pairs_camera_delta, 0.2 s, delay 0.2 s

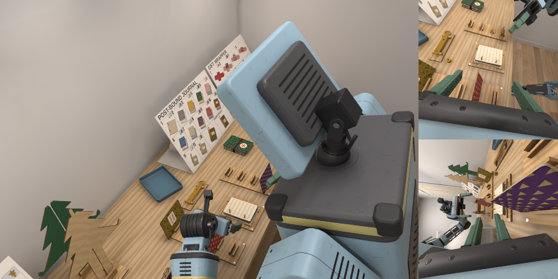R 229 163 1297, -79 57 -24, 4 44 90, 27. L 42 265 1131, 38 14 92, 89 24 -40, 110. Base. Camera 1056, -7 -77 -64

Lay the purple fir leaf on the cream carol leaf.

R: position x=+12 y=-52 z=+15 rotation rx=+16.0 ry=-21.7 rz=-8.7 | L: position x=+0 y=+0 z=+0 | base forward=+0 left=+0 turn_left=+0.0
